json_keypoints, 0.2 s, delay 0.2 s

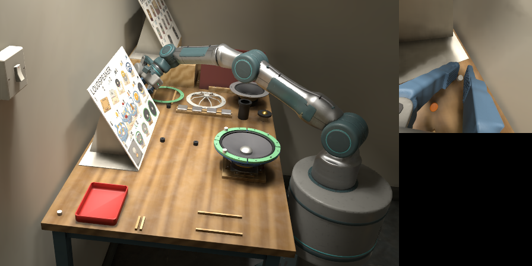R 880 23 36, 41 66 -63, 91 -37 20, 15. Base. Camera -15 1319 762, 35 -80 -49, -90 -44 8
{"arm": {"points": [830.7, -56.4, 111.8, 864.3, 28.9, 32.5, 895.6, 16.2, 39.5]}, "base": [0.0, 0.0, 0.000]}

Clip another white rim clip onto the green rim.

{"arm": {"points": [837.1, -49.4, 98.7, 872.0, 35.3, 19.3, 903.1, 22.3, 26.6]}}
